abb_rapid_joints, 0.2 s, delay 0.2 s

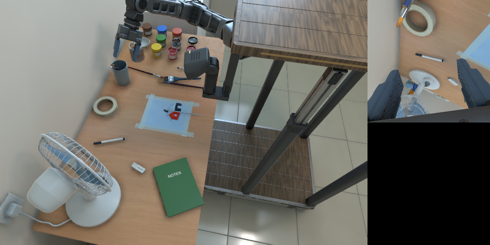R joints 56 73 -66 116 94 -83 -65, 813 61 239, 19 57 -80, -80 -37 -46, 74. Torso joints 222. Camera 415 809 951, 9 -54 -84, -98 -19 1
MoveAbsJ [55.6,73.2,-65.8,115.5,94.2,-82.6,-64.8], vmax, fine, tool0;
g_MoveTo 74.0;
Set_torso [222.0];

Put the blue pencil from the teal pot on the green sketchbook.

MoveAbsJ [58.6,70.6,-66.1,110.8,92.2,-81.8,-55.1], vmax, fine, tool0;
g_MoveTo 69.0;
